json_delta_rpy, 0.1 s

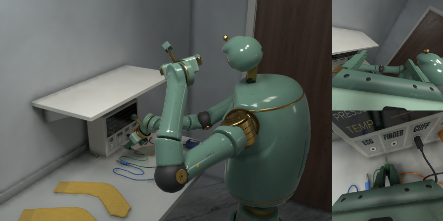R 651 -36 55, 67 -10 -74, -14 -99 0, 14. L 310 170 561, 33 -94 -7, -90 -34 29, 110. Base. Camera -86 1271 868, 35 -85 -39, -93 -38 0

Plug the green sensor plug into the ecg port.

{"right": {"position": {"x": 4.9, "y": 8.7, "z": 1.0}, "grip": 0.00}}
